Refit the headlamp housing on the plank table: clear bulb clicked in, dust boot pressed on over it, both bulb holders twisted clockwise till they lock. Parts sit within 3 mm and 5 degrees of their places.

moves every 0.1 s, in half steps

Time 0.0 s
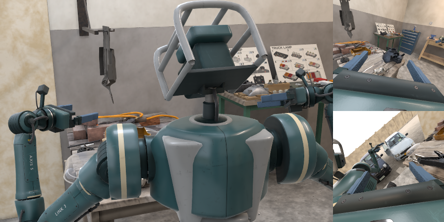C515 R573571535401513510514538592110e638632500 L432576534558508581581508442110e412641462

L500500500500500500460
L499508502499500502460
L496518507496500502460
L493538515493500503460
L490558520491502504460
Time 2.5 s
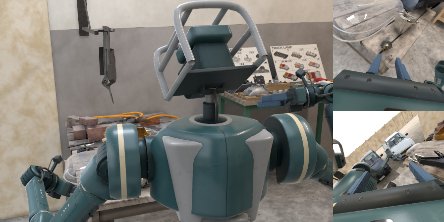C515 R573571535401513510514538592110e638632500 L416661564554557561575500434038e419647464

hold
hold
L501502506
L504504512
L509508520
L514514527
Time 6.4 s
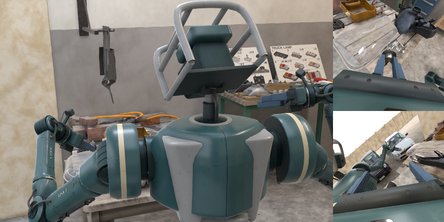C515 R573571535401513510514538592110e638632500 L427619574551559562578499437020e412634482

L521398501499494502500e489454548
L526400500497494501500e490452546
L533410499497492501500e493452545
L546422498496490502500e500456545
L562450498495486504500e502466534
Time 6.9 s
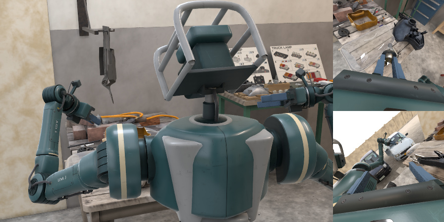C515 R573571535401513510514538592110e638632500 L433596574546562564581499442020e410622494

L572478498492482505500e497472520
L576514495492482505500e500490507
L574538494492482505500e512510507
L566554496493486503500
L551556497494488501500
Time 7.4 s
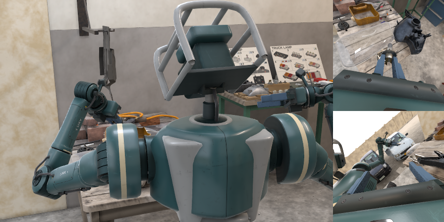C515 R573571535401513510514538592110e638632500 L453598573531569566590500457020e412621498

L535544496494492501500
L523528498
L513514498499498502500
hold
hold
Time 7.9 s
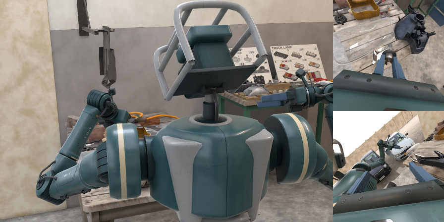C515 R573571535401513510514538592110e638632500 L459605572527570565592500461020e414624497

hold
B500501498
B501504491
B503508482
B504512472
B506517462
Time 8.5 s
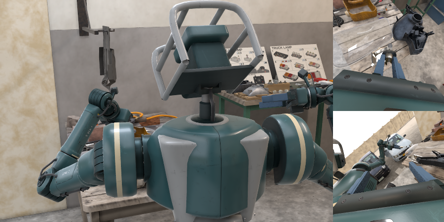C515 R573571534402513513517538591110e637632495 L461605575530571564591500458020e413624503

B507521453
B509524445
B510526438
B511529432
B512532427
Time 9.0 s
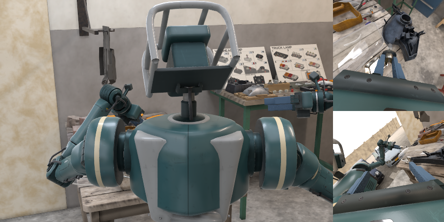C515 R576571525407512535537538585110e630632474 L475605590543571556579500439020e413624529

B513534422
B514535419
B514535417
B514536417
B514536417
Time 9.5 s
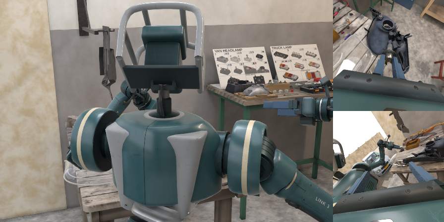C515 R576571514419513558558538572110e613632449 L496605603556571543561500420020e421624564

B514535419
B513533422
B512532425
B511530430
B511527437
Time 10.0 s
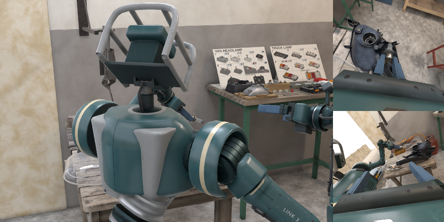C515 R574571503439513579576538553110e591632429 L522605611566571525535500406020e439624594

B509524445
B508521452
B506517461
B504513470
B503508480
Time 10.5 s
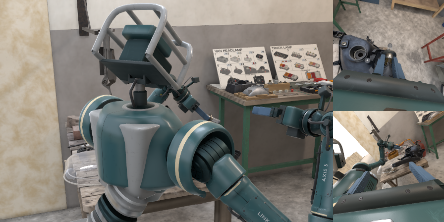C515 R570571496455513589585538537110e575632422 L540605612570571512517500401020e453624609

B501504489
hold
L500500500
hold
hold
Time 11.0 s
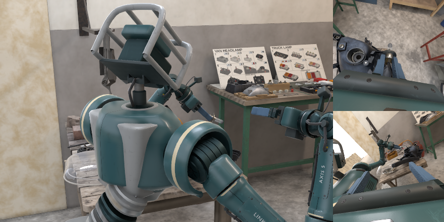C515 R570571495457513589585538536110e574632421 L542605611570571511515500401020e455624610

hold
L500488500
L500474500
L500452500
L500434500e516442524
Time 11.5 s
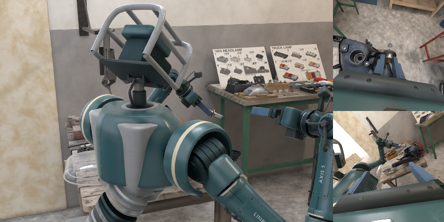C515 R570571495457513589585538536110e574632421 L542600611570571511515500401020e457621612

L502414501e511418532
L502404501e503402533
L500410500e504410524
L500422500e505426515
L500444500e505448508
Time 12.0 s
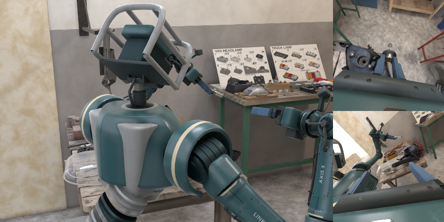C515 R570571495457513589585537536110e574632421 L542578611570571511515500401020e459599619

L500464500e502464504
L500482500e499482502
hold
hold
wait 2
L501502503500498500500
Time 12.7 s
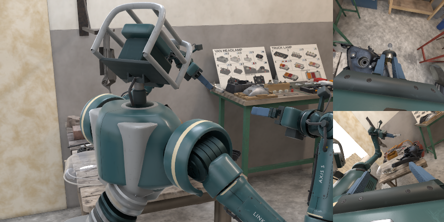C515 R570571495457513589585538536110e573632421 L542573611570571511515500401020e459594619

L503506507500494504500
L504510512497488508500
L506514518498480511500e510482499
L509520524496470514500e506474501
L510526530493462519500e514470500
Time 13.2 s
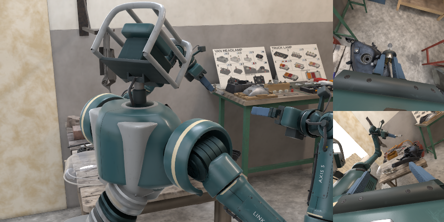C515 R570571495457513589586537536110e573632421 L543576615562576519529500404020e461591619

L508532536491452523500e528468496
L506536539486440527500e537464490
L505542541480430528500e541462487
L503540537477428526500e542462486
L499536532477430521500e534458486
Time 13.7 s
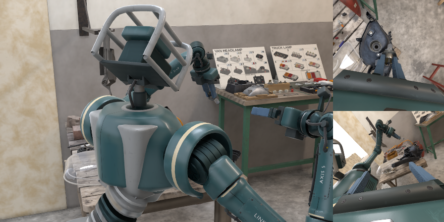C515 R570571495457513589585538536110e574632421 L545585624531590531571499430020e470581617

L498536529475430518500e527454486
L498538529473428514500e526460485
L498534527469426509500e526470485
L496534526467424503500e526486488
L498536527465420500500e522502490
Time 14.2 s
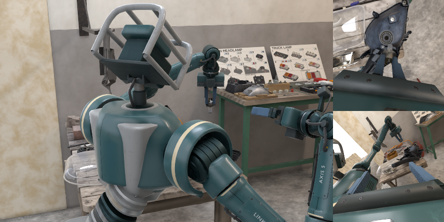C515 R570571495457513589585538536110e574632421 L545595632501599513600500496020e477573613

L499540528464414494500e519520495
L500540531466414491500e510536499
L498538529471424487500e497544508
L498532527476432485500e475536513
L496528526482440484500e462526519
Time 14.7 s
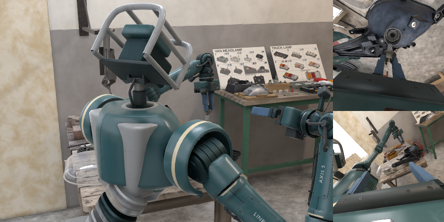C515 R570571495457513589585538536110e574632421 L544605640511598486578501563020e478581614

L497522524486448484500
L498520522490456486500
L497516520491464488500
L496512514494472491500
L496506510497482493500
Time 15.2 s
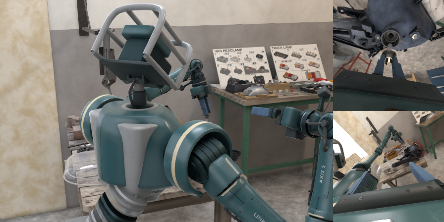C515 R570571495457513589585538536110e574632421 L544609645527595483551501586020e469587617

L499504506498490496500
hold
L500500500
hold
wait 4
L500504500
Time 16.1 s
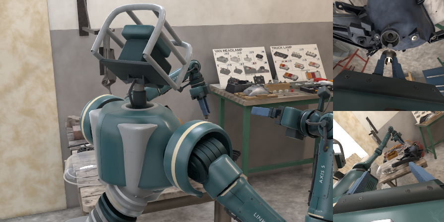C515 R570571495457513589585538536110e574632421 L543610646530594484545501589020e468588618

L501508498
L499518497499500497500
L499524497
L498530499
L501534498500502500500
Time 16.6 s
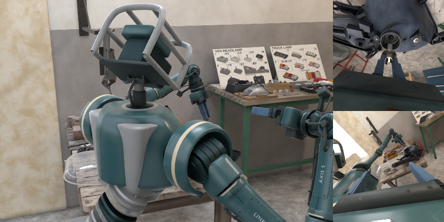C515 R570571495457513589585538536110e574632421 L543615645531594484545501589020e466591618

L500538500
L500538500
L498538499
L498538499
L500538500
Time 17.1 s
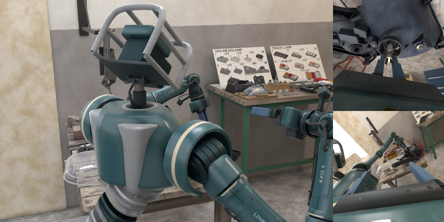C515 R570571495457513589585538536110e574632421 L543626645531594483546501589020e464596618

L501536498
L501536498
L498536499
L500534500
L500528500
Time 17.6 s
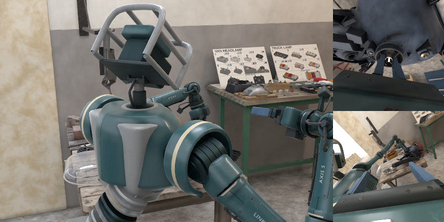C515 R570571495457513589585538536110e574632421 L543635645531594483546501589020e462600618

L500522500
L500514500
L498510499
hold
L500502500
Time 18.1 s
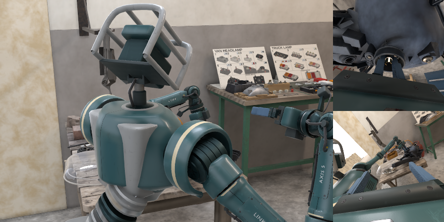C515 R570571495457513589585538536110e574632421 L543638645531594483546501589020e462602618

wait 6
L501500503
L501502503
L501506503
L500510500
hold
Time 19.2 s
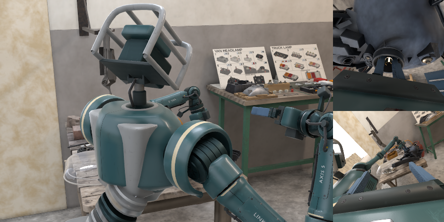C515 R570571495457513589585538536110e574632421 L544639645531594483546501589020e462602617

L500502500
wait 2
L500502500
L500504500
L500508500
L503512499
L503516499
L503520499
L501522498
L501524498
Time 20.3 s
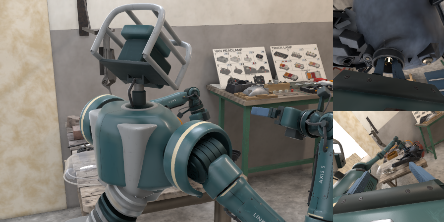C515 R570571495457512589585537536110e574632421 L544640645532593484546500589020e462602617

hold
L504524498
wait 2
L503522499
L501518498
L501514498
L500508500
L500502500
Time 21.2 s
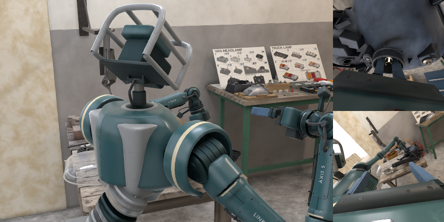C515 R570571495457513589585537536110e574632421 L544640645532593484546500589020e462603617

L500498500
L500496500
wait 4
L499494502500500500510
hold
hold
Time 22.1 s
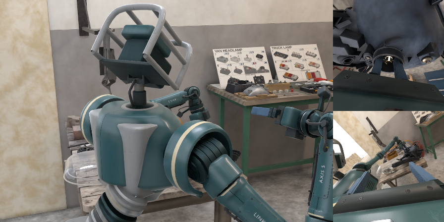C515 R570571495457513589585538536110e574632421 L544639646531594484546500589029e462602618

L498502499499500502500
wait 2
L500496500
L500488500
L499474502
L497462501
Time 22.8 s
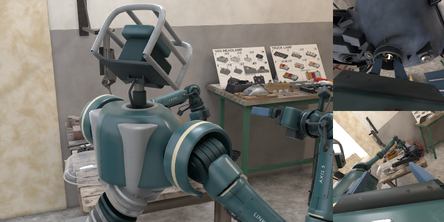C515 R570571495457513589585538536110e574632421 L543636646531594484546501589030e463601618

L500450500
L499436502
L492426505
L481424507502502501500
L462430512504504505500
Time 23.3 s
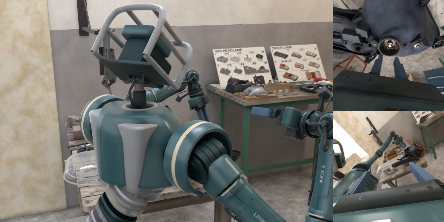C515 R570571495457513589585538536110e574632421 L541619646531594484546500589030e464593618

L441440515507508507500
L419458521511512509500
L403474524513514510494
L393482528513514513500
L389484528515516514500e424482505
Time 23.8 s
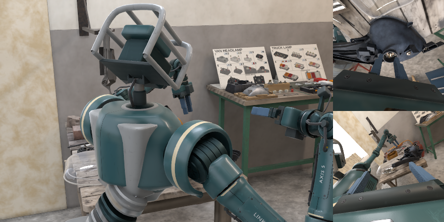C515 R570571495457513589585538536110e574632421 L520609652522597491555496583030e450588620

Re497500501 L389486528515516514500e420476500
L388488529515516514500e423482495
L389492528513516513500e430494492
L389492528515516514500e432498488
L388492529515516514500e430496485
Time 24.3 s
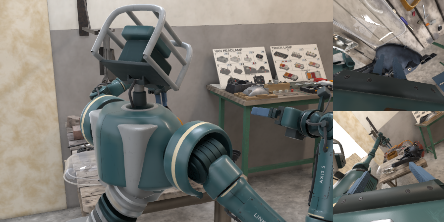C515 R570571495457513589585538536110e574632421 L490606659509600502567492574024e430585619

L388492529515516514500
L388496529515516514500
L389502528515516514500
L391506529515516514500
L391508529515516514500
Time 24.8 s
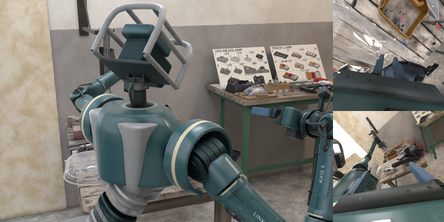C515 R570571495457513589585538536110e573632421 L464606666500599514577491563024e412585612

L391512529515516514500
L391516529515516514500
L394526526513516513500
L403536524514514511500
L410550524513514510500
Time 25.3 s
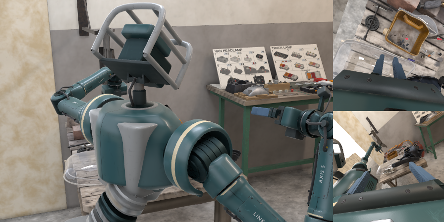C515 R570571495457513589585538536110e573632421 L433612674491595529587494549024e395584601

L414560522513514510500
L419570521511512509500e457500455
L423576518511512509500
L425578519511510509500
L424576517511510509500
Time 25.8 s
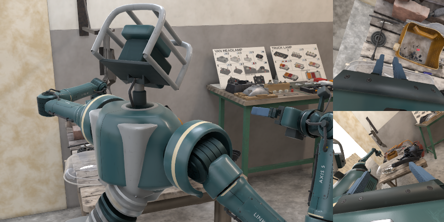C515 R570571495457513589585538536110e574632421 L412631679486591540592497539024e385583590

L431570516509510508500
L438560516507510507500
L453546511507508504500
L467532508505504503500
L483518504503502502500
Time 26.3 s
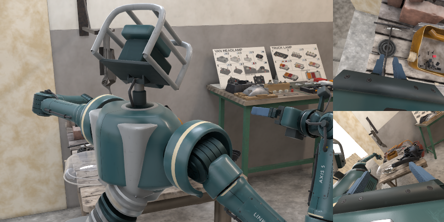C515 R570571495457513589585538536110e574632421 L398645683485587546595499532024e383582587

L493508503
L497502501
hold
hold
hold
L501504503
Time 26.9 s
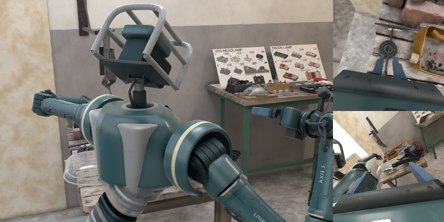C515 R570571495457513589585538536110e574632421 L396646683484587547595500531024e383582587

L499510506
L498520511497500501500
L498526515496500500500
L497534520495500497500
L495538523495500497500
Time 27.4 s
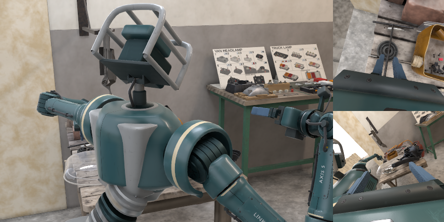C515 R570571495457513589585538536110e574632421 L396652686485588545595500531024e386583591

L494540522496500500500
L495536520496502500500
L495532516
L496528514498500499500
L496524510
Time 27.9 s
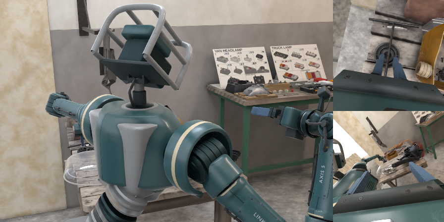C515 R570571495457513589585538536110e574632421 L394662692487590542595500531024e392586598

L497520505
L498518503
L498514503
L501510503
L501506503
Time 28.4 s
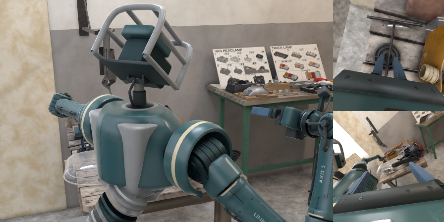C515 R570571495457513589585538536110e574632421 L394665693487590542595500531024e395587600

L499504502
hold
hold
L500500500500500500475
hold
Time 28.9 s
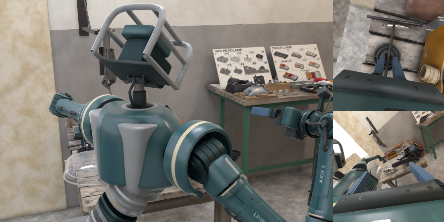C515 R570571495457513589585538536110e574632421 L394666693487590542595500531017e395587601

hold
hold
hold
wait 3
L500498500
L498496499502500501500
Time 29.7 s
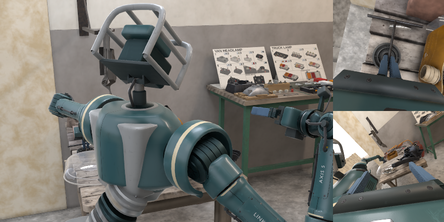C515 R570571495457513589585538536110e574632421 L394666693487590542595500531007e395587601

L492492497506500501500
L483490494508500503500
L471490489508500503500
L461492487508500503500
L455496486508500503500e475496475
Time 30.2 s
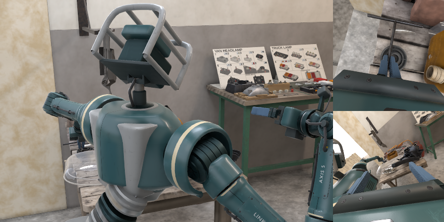C515 R570571495457513589585538536110e574632421 L388664691485587547595500531007e391585597

L456500484508500503500
L460504485508500503500
L467510489506500501500
L478518494506500501500
L490524496505500503500
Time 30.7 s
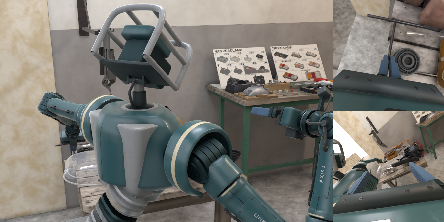C515 R570571495457513589585538536110e574632421 L378667688483583553595500531007e387585593

L499526497503500502500
L506522501
L510516504502500501500
L514508504
L517504506
